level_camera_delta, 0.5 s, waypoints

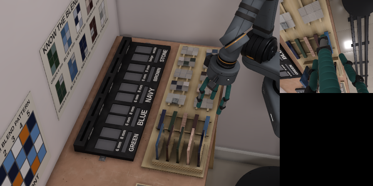R 181 1188 1143, -21 98 1, 96 20 20, 70. Base. Camera 1309, -4 70 71, 100 6 0

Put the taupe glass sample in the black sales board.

R482549602495546506500 B500500500
